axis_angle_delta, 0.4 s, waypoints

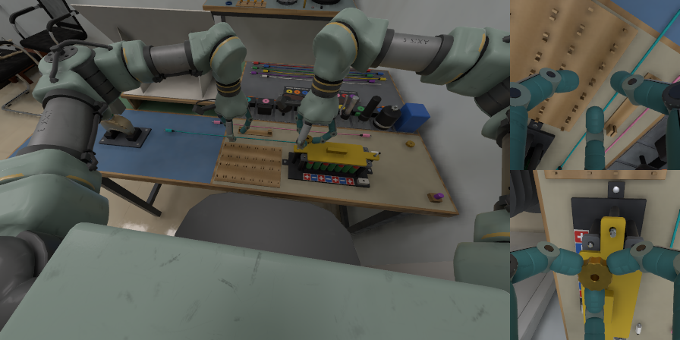R 434 -92 136, -13 0 -99, 86 -49 -12, 23, tips 0 -19 131, 17 9 131, -17 9 131. L 474 132 102, 0 0 -100, 50 87 0, 33, tips 0 24 146, 21 -12 146, -22 -13 147. Base. Camera 94 10 517, 51 7 -86, 14 -99 0

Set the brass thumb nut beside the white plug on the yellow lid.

right position: 1.4 1.7 -1.3; rotation: 0.15 0.05 0.99 29.4; gripper: 0.8; thumb: 0.0 0.5 -0.3; index: -0.8 -0.4 -0.5; middle: 0.9 -0.4 -0.5
left position: 0.0 0.0 0.0; gripper: 3.3; thumb: 0.0 0.0 0.0; index: 0.0 0.0 0.0; middle: 0.1 0.0 0.0
base: 0.0 0.0 0.0
